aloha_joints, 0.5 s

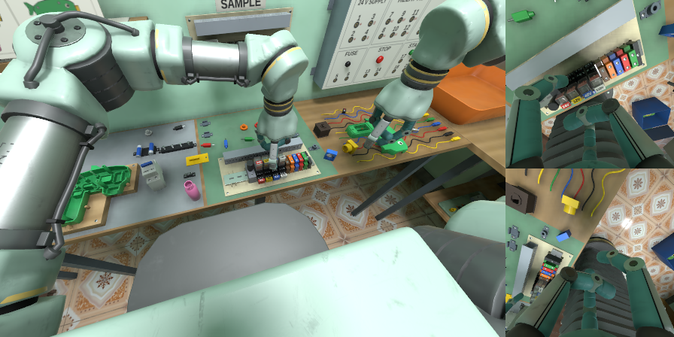R joints 123 81 -103 126 -121 129 0, 326 -400 149, 0 0 -100, -100 0 0, 30, tips 0 27 106, 18 11 146, -18 10 146. L joints 105 -9 -96 89 -103 91 -19, 391 -170 94, 0 -9 -100, 3 -100 9, 62, tips 0 -28 106, 39 -22 147, -39 -22 147. Torso joints 250. Base. Head -15 55. Camera 95 -22 476, 56 -15 -82, -26 -97 0
[1.827, -0.151, -1.680, 1.555, -1.804, 1.596, -0.337, 0.44, 0.000, -0.028, 0.106, 0.039, -0.022, 0.147, -0.039, -0.022, 0.147, 2.151, 1.411, -1.794, 2.205, -2.105, 2.258, 0.003, 0.21, 0.000, 0.027, 0.106, 0.018, 0.011, 0.146, -0.018, 0.010, 0.146, 0.250, 0.000, 0.000, 0.000, -0.262, 0.953]

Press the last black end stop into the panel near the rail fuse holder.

[1.874, -0.148, -1.653, 1.535, -1.767, 1.632, -0.374, 0.44, 0.000, -0.028, 0.106, 0.039, -0.022, 0.147, -0.039, -0.022, 0.147, 2.151, 1.411, -1.795, 2.204, -2.105, 2.257, 0.003, 0.21, 0.000, 0.027, 0.105, 0.019, 0.010, 0.146, -0.018, 0.010, 0.147, 0.250, 0.000, 0.000, 0.000, -0.261, 0.953]
